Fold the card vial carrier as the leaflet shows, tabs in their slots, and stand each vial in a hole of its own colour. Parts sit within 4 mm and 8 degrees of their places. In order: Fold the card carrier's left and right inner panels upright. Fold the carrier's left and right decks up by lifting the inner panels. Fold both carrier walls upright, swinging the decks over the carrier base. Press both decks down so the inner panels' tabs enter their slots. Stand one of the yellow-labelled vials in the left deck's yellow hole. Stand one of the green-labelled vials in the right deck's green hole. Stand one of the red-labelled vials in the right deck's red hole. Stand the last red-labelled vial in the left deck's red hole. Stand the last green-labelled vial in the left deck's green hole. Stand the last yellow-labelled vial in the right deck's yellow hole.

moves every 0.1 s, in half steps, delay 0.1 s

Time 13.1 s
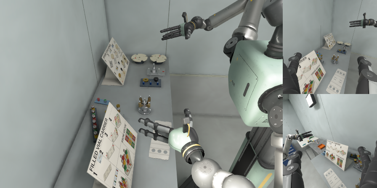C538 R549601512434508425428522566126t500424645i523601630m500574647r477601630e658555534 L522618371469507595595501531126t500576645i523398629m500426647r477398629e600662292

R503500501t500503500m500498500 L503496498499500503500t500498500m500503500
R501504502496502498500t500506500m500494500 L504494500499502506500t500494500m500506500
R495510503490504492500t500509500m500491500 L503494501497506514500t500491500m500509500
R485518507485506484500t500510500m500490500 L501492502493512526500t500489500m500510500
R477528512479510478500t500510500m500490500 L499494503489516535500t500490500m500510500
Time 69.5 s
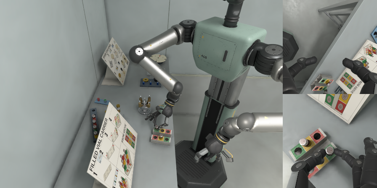C538 R525720456456582463435500576016t500483645i523582644m500516646r477578645e496617494 L570704382455588486421454459054t500537633i523398629m500465634r477397629e667614361

R480450511500502500500t500492500i500507496m500507500r500508496
R448446522500506500500t500490500i500513491m500510500r500514492
R420448531500508500500t500489500i500514490m500510500r500519488
R404450539500506498500i500513491m500507500r500516489
R399454544500506498500i500509493r500511491
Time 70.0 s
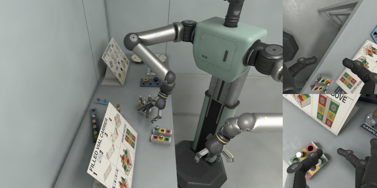C538 R508706462455582466439499579037t500472645i523596635m500527646r477595635e486601516 L570704382455588486421454459054t500537633i523398629m500465634r477397629e667614361

R395458545498508500500i500506495r500507495
R395464543500508500500i500504497e500500668
R391468545500508498500e513514660
R388474548500510498500r500501499e521508625
R387480544500510500500e522514595
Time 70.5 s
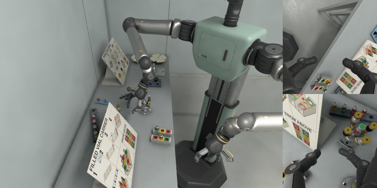C538 R481698472454583469445500583041t500470645i523603629m500528646r477602629e485598551 L570704383455588486421454459054t500537633i523398629m500465634r477397629e667613361

R386486538500510500500e517512566
R385496535502510500500
R387506530502512500500
R387518523500512500500
R386528515500512500500
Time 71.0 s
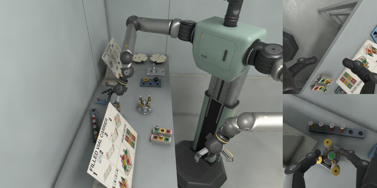C538 R448697481451584475454500589041t500470645i523603629m500528646r477603629e490600567 L570704382455588486421454459054t500537633i523398629m500465634r477397629e667614361

R395540507500512500500
R409550501500512498500
R430556496500510500500
R459554493500508500500
R482544497502506500500
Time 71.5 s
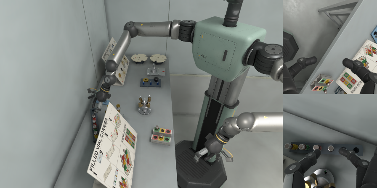C538 R423710482450584480463500593041t500470645i523603629m500528646r477603629e486606556 L570704382455588486421454459054t500537633i523398629m500465634r477397629e667614361

R498532498
R504516501
hold
hold
R502498500
hold
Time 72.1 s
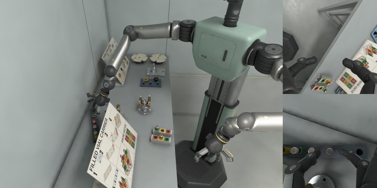C538 R422716482450584482465500594041t500470645i523603629m500528646r477603629e485610551 L570704383455588486421454459054t500537633i523398629m500465634r477397629e667614361

R502498498
hold
hold
hold
R502508500t500503500m500497500e498502488
R502520502t500507500m500494500e498508486
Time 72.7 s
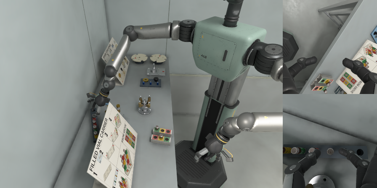C538 R422716481450584482465500594041t500470645i523603629m500528646r477603629e485610550 L570704382455588486421454459054t500537633i523398629m500465634r477397629e667614361

R500520502t500510500m500490500e498512486
R502516500t500512500m500489500e500510490
R502512500t500512500m500489500e500510490
R502510502t500503499m500496499r500499501e500508490
R502506502t500501500m500500501r500500501
